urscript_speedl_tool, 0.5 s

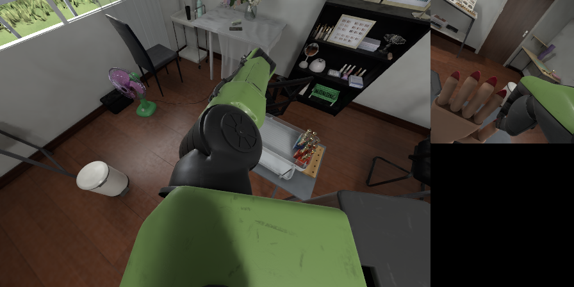R 28 639 561, -11 99 -3, -87 -11 -48, 0, tips 14 41 124, 16 53 125, 6 45 63, -10 43 56. Base. Head -82 60. Camera 1556, 0 87 49, 100 0 0

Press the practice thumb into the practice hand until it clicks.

speedl(in_tool([0.001, 0.003, -0.008, -0.01, 0.01, -0.01]), a=5)
rq_move(255)
set_thumb([-0.002, 0.000, -0.002])
set_index([0.000, 0.000, 0.000])
set_middle([0.000, 0.000, 0.000])
set_ring([0.000, 0.000, 0.000])
set_base([0.000, 0.000, 0.000])
set_head([0.00, 0.00])
